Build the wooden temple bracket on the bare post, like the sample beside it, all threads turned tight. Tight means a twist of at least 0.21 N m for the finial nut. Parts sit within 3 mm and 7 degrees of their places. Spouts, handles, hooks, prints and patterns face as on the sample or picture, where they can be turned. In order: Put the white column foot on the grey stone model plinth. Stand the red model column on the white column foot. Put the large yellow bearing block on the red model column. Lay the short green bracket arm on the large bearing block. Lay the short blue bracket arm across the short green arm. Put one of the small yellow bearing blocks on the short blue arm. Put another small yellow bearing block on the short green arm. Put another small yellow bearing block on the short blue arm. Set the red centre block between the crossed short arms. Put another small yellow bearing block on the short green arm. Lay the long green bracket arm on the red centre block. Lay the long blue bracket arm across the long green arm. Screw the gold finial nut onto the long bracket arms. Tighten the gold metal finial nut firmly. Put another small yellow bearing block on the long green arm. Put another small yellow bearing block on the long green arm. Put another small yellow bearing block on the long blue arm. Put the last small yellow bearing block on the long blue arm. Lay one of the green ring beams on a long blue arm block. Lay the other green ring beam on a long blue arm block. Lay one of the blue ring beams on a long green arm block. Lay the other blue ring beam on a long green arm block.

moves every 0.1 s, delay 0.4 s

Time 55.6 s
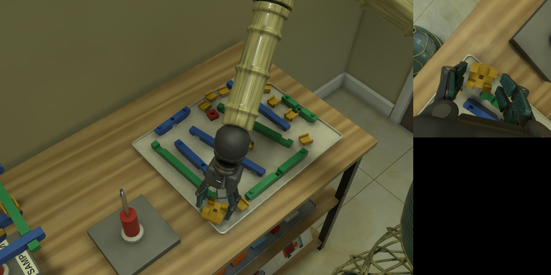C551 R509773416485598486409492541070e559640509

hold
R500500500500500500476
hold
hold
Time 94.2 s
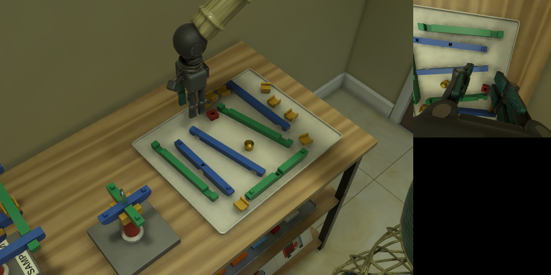C551 R493750488500600500447500585047e582619522

R522516544501502500500e524511519
R521514541501502500500e522511517
R518512535
R515512530500501500500
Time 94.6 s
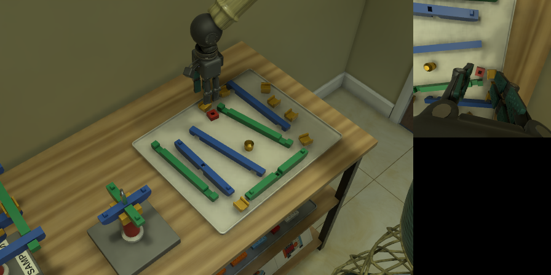C551 R503758509500600499449501586047e593624533

R512511523
R509511518501501500500
R505514511
R503518505e497512503
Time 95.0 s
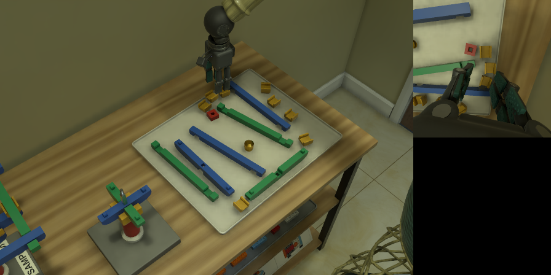C551 R511764526500600500451500587047e602629541

R501516501
R500511500
R500506499500500500500
R500502499
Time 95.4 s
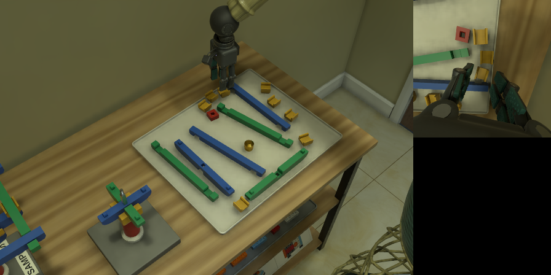C551 R515769533500600500452500588047e605632543

hold
R500500500
hold
hold
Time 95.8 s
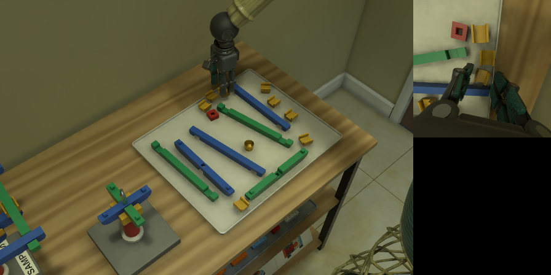C551 R515775533500600500452500588047e604636544

hold
R501506500
R501513500
R500515500
R500511499
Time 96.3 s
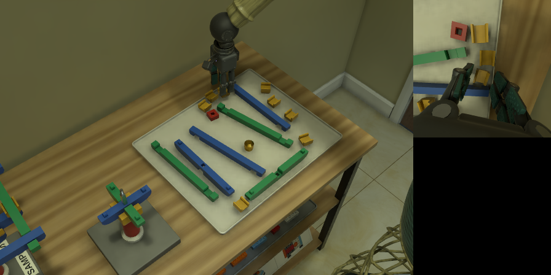C551 R515775533500600500452500588047e604636544

R500505499
hold
hold
R500500499500500500476
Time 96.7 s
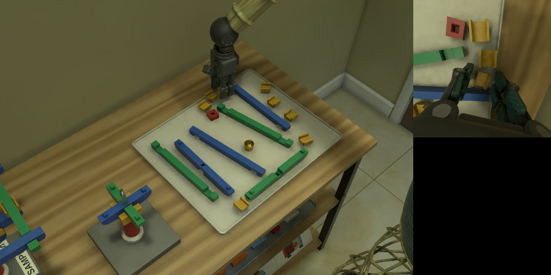C551 R515780533501600500452500588047e602638544

hold
hold
hold
hold
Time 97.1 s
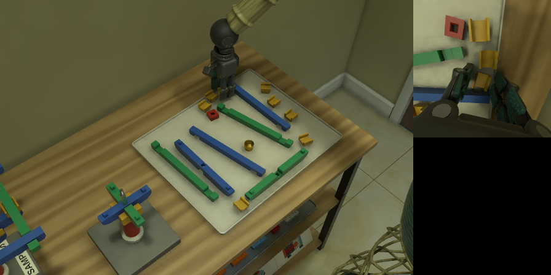C551 R515781533500600500452500588046e601639543

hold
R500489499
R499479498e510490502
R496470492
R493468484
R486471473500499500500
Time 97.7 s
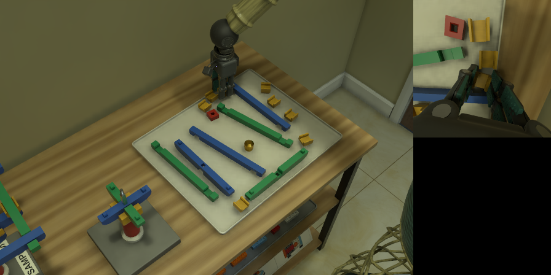C551 R515781533500600500452500588032e601639543

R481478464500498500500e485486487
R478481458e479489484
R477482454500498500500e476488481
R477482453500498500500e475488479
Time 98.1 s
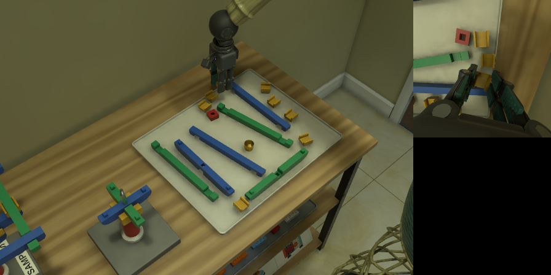C551 R513770530500600500452500588032e604633543

R476481453499498500500e476489479
R477481454499498500500e476489478
R477481454500498500500e476489477
R477481454500498500500e476491476
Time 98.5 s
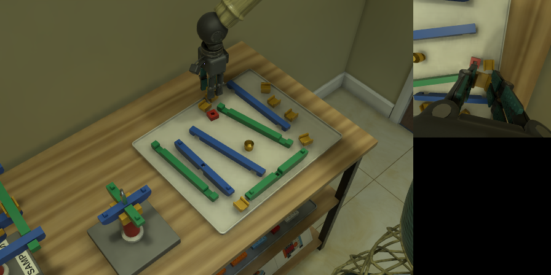C551 R504761513500600501450499587032e595626536

R476481453e476492475
R476481453500498500500e477492474
R477482454500498500500e477493474
R477482454499498500500e478494473
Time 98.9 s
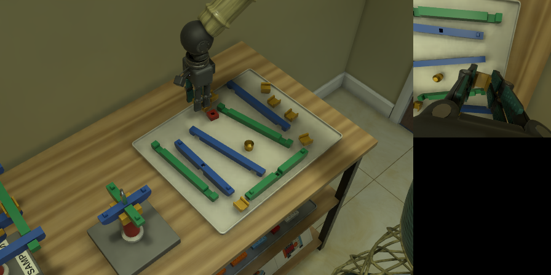C551 R494753493500600501447500585031e584621526

R476482454499498500500e478494472
R477482454500498501500e479495472
R476481453500498501500e479496471
R477482454500498500500e479499470
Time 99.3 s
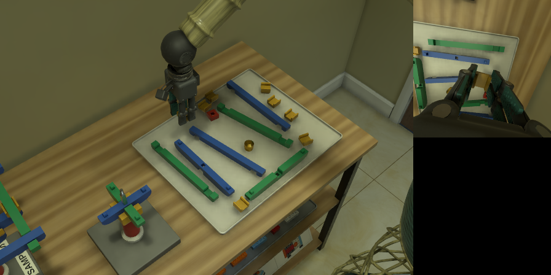C551 R485746475501600501445500584031e574618514

R477482454500498500500e480498469
R477482454500498500500e481499468
R476481454500498501500e481499467
R477482454500498501500e482501467
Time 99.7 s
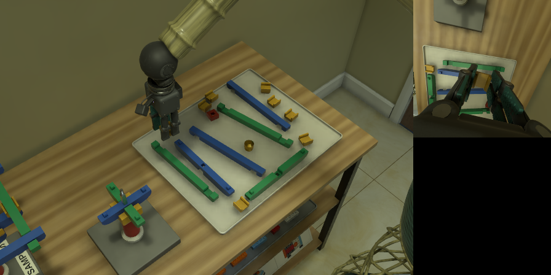C551 R474737452500600500443500582031e564615501

R477482454500498500500
R477483453499498500500
R476484453e483506465
R478488456500498501500e483509465
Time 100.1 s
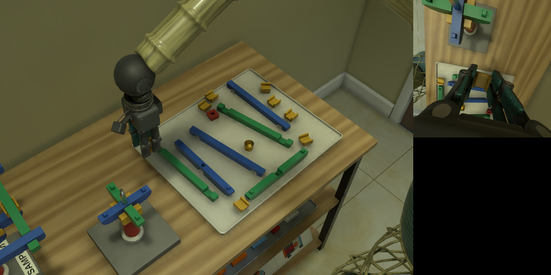C551 R464729432500600501440500580031e555615487

R480492460e484510466
R482498465500499500500
R484504470500499500500
R488511476500499501500
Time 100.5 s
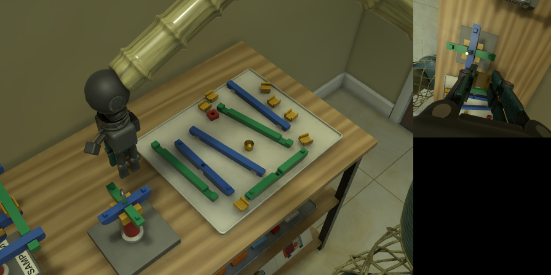C551 R453722412501600500438500579031e547617471

R491514482500499501500
R495517490
R498519495
R499516498
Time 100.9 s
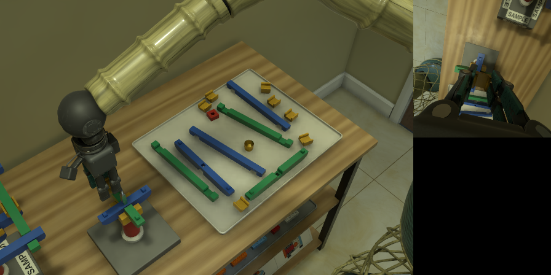C551 R445721396501600500437500577031e541622457

R499511500
R500507500e499506503
R501503500
R501501500
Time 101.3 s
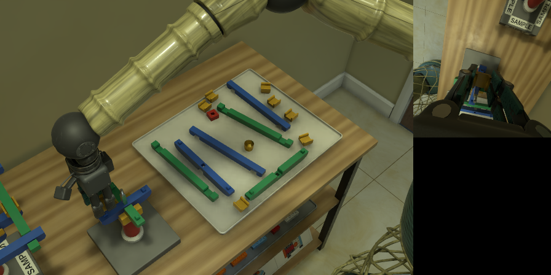C551 R443727391501600501436500577031e538627451

hold
hold
R500500500
hold
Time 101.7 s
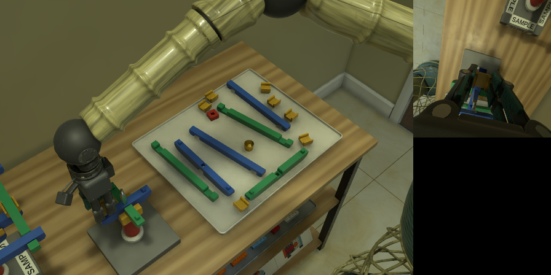C551 R443731390500600500436500577031e537630452

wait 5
R500501500
R500503499
R500504499
R500504500
R500504500
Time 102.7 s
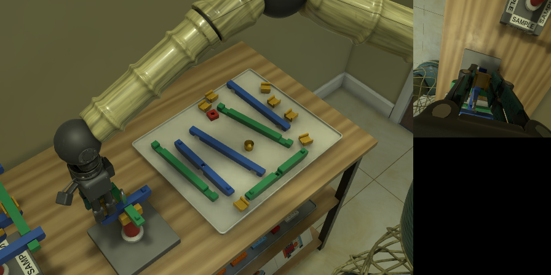C551 R443731390500600500436500577031e537630452

R500505500
R500505499
R500504499
R501504500
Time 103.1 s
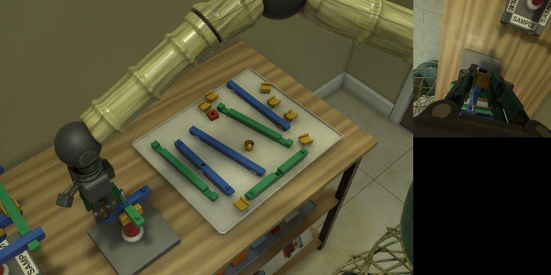C551 R443733390500600500436500577031e537631451

R501505500
R501506500501499499500
R501507500
R501507500
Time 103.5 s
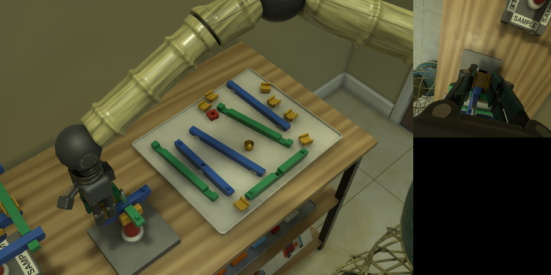C551 R442735390500600500436500577031e536632451

hold
hold
R501503501
R501501501500500500510
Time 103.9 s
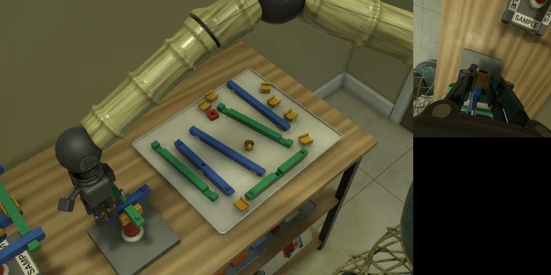C551 R442736390501600501435500576031e536632450

R501500501500500500508
hold
R500499499
hold
hold
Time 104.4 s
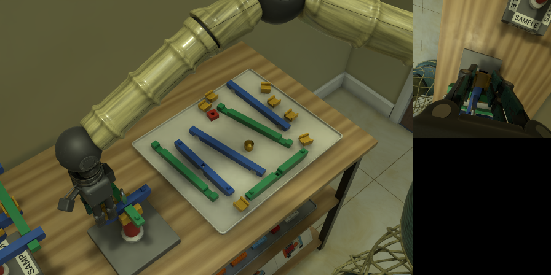C551 R442736390501600501435500576036e536632450

hold
R500490500
R501479501500500500507
R505471508e508483512
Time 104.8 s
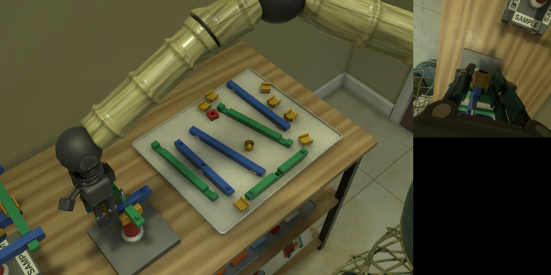C551 R443736390501600501435500576040e536632450

R509470517
R513477530
R517488538
R521499544e517487541
